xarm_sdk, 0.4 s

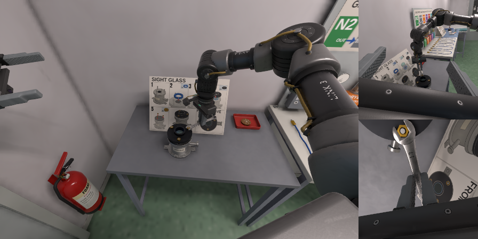R 582 -307 139, 0 0 -100, 99 14 0, 12. L 554 180 476, 0 -100 4, -94 -1 -34, 110. Base. Camera 128 -28 639, 69 -25 -68, -34 -94 0
right.set_servo_cartesian([581.9, -307.3, 139.5, -179.9, 0.1, 97.9])
right.set_gripper_position(94)
left.set_servo_cartesian([554.4, 180.3, 475.8, -83.9, -69.7, 174.3])
left.set_gripper_position(850)
base.move(0.0, 0.0, 0.0)

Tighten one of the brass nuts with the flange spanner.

right.set_servo_cartesian([564.9, -307.8, 139.4, -180.0, -0.3, 85.2])
right.set_gripper_position(0)
left.set_servo_cartesian([554.2, 180.5, 475.8, -83.9, -69.7, 174.3])
base.move(0.1, 0.0, 0.0)
